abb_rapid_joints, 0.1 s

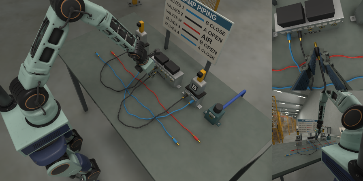R joints -4 36 -14 110 51 17 -58, 602 -44 114, 40 5 -91, 9 -100 -1, 12. Torso joints 438. Base. Camera 79 -606 1008, 35 47 -81, 80 -59 0
MoveAbsJ [-4.4,35.9,-14.3,110.2,51.4,17.1,-58.1], vmax, fine, tool0;
g_MoveTo 12.3;
Set_torso [437.6];
Set_base [0.0,0.0,0.0];

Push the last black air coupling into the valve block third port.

MoveAbsJ [-3.8,42.0,-13.8,105.5,53.5,14.3,-55.6], vmax, fine, tool0;
g_MoveTo 0.0;
